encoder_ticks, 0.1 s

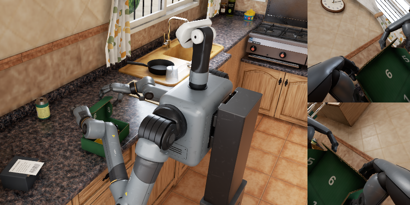R joints 4 38 -20 126 35 -33 7, 573 -110 1076, 50 40 -77, 63 44 64, 53, tips 16 11 123, 27 81 124, 6 79 124, -15 78 121. L joints 0 24 -27 128 5 -38 20, 558 75 1075, 57 -32 -76, -69 32 -65, 50, tips 17 -13 124, 27 -79 125, 6 -80 125, -15 -79 121. Torso joints 748. Base. Camera -344 917 1866, 46 -73 -50, -84 -55 4
2091,2481,1818,3485,2442,1668,2127,53,16,11,123,27,81,124,6,79,124,-15,78,121,2045,2323,1742,3500,2100,1614,2272,50,17,-13,124,27,-79,125,6,-80,125,-15,-79,121,748,0,0,2048

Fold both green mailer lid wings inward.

2064,2486,1821,3499,2444,1721,2099,53,17,11,123,27,80,125,6,79,124,-15,79,121,2017,2319,1740,3510,2075,1669,2258,49,19,-15,124,26,-80,125,6,-80,125,-15,-80,121,748,0,0,2048
